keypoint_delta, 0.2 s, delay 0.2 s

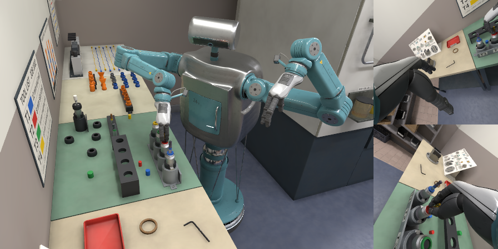R -62 600 878, 0 100 0, -5 0 -100, 0, tips 15 40 124, 24 54 126, 7 53 125. L 297 423 767, 0 100 0, 65 0 76, 96, tips 15 12 123, 21 -106 124, 4 -106 125. Base. Camera 1604, 2 52 85, 100 -4 0

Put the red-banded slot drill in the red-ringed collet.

R500499500501500517499500483t500490500i501509500m500511500 B500500500
